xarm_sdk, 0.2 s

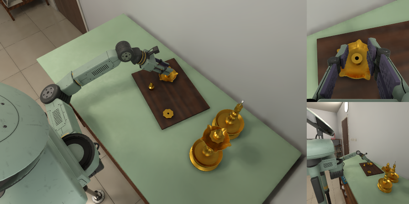R 785 177 82, 68 -38 -63, -49 -87 0, 35. Base. Camera 278 -312 901, 34 40 -85, 75 -66 -1
arm.set_servo_cartesian([785.1, 177.3, 81.9, -179.8, -51.2, -29.5])
arm.set_gripper_position(247)
base.move(0.0, 0.0, 0.0)

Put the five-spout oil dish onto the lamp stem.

arm.set_servo_cartesian([787.3, 178.1, 61.7, -179.9, -51.2, -29.4])
base.move(-0.2, 0.1, 0.0)
